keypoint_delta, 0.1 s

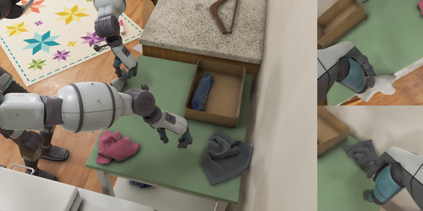R 49 959 651, 0 100 0, 99 0 -15, 34, tips 21 31 153, 30 85 154, 6 85 154. L -175 999 1038, -27 96 8, -92 -29 27, 2, tips 20 -48 152, 31 -68 153, 6 -72 153. Camera 1079, 0 76 65, 100 1 0

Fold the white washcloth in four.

R500500500496500501505500499t500500500i500500500m500500500 L519508495498500501489498503t505478491i499513494m500506497
